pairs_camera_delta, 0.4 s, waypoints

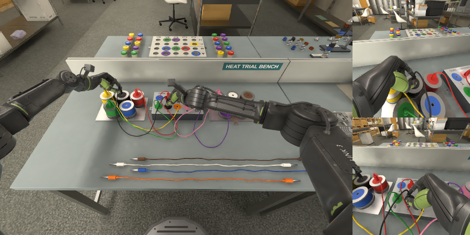R -35 -74 718, -60 40 70, 18 -78 60, 3, tips 15 34 124, 16 60 126, 7 45 63, -10 43 56, -22 42 51. L -275 -136 751, 61 42 67, 8 81 -58, 2, tips 16 -34 124, 17 -59 125, 6 -44 68, -10 -42 59, -21 -40 54. Base. Head 0 50. Camera 590, 0 -64 -77

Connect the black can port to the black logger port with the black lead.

R: position x=-15 y=-9 z=-11 rotation rx=+0.1 ry=+0.0 rz=+0.0 grip=+27 thumb thumb_x=+0 thumb_y=-19 thumb_z=+0 index index_x=-1 index_y=+17 index_z=+0 middle middle_x=+0 middle_y=-1 middle_z=+6 ring ring_x=+1 ring_y=-3 ring_z=+5 little little_x=+0 little_y=-2 little_z=+5 | L: position x=+14 y=-8 z=-13 rotation rx=+0.1 ry=+0.3 rz=-0.2 grip=+14 thumb thumb_x=-1 thumb_y=+9 thumb_z=+0 index index_x=-3 index_y=-10 index_z=+0 middle middle_x=+0 middle_y=+0 middle_z=+6 ring ring_x=+0 ring_y=+2 ring_z=+6 little little_x=+0 little_y=+1 little_z=+6 | base forward=+0 left=+0 turn_left=+0.0
